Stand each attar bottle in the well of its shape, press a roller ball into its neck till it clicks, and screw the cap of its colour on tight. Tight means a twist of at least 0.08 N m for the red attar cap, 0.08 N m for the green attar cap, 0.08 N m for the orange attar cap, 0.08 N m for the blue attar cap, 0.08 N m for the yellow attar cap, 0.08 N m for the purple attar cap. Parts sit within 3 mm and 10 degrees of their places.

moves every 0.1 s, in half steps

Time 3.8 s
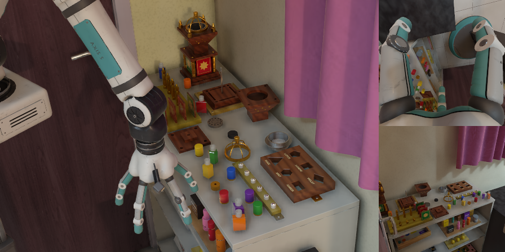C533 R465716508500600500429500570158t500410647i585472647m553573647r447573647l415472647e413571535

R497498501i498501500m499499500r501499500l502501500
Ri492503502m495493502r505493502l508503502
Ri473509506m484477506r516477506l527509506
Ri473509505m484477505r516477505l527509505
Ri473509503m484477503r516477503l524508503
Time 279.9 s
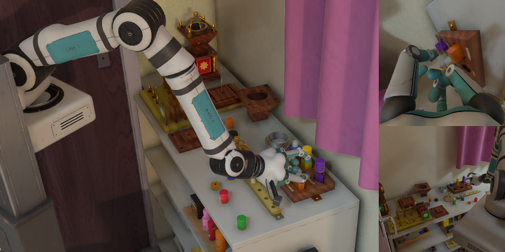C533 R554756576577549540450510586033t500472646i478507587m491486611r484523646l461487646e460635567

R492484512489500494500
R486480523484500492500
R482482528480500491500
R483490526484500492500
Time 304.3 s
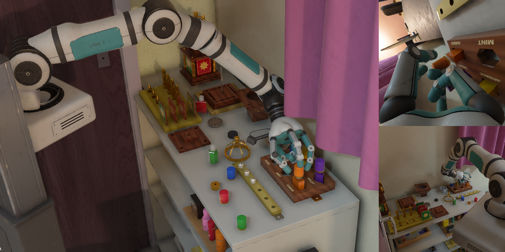C533 R554756579517553417590526536030t500473646i478507587m491486611r485520648l461487646e468655615

hold
hold
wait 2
R496498499
hold
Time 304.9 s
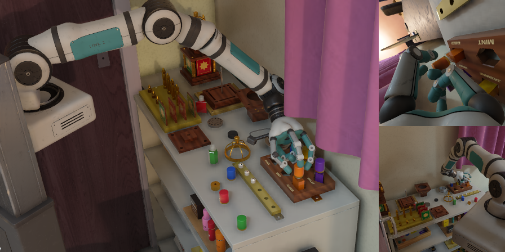C533 R554756579517553417590526535030t500474646i478507587m491486611r485521647l461487646e468655615

hold
hold
R496496499500490500500
R495496496500478500500
R493496496498464499500
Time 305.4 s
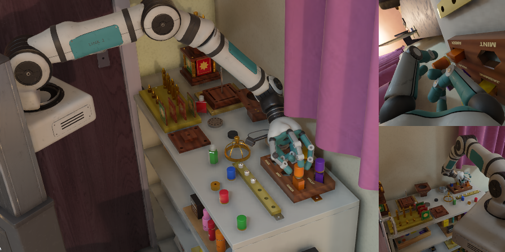C533 R554755579524553419587527542030t500474646i478507587m491486611r485521647l461487646e468651614

R491496495500454500500
R491496495501450498500
R492494493501450498500
R492496493500448500500
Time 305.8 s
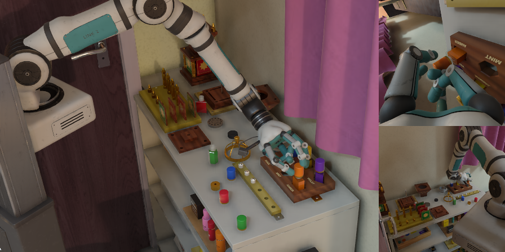C533 R553755578551552432566526570030t500474646i478507587m491486611r485521647l461487646e465638610

R492496493500448500500
R492498491500450500500
R496498492500450500500
R496498492500450500500
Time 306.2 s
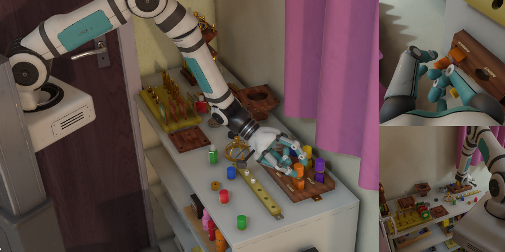C533 R553755577572552455536527589030t500474646i478507587m491486611r485521647l461487646e463630602

R496498494502450501500
R498496493500450500500
R499496491501448498500
R499498491501448498500
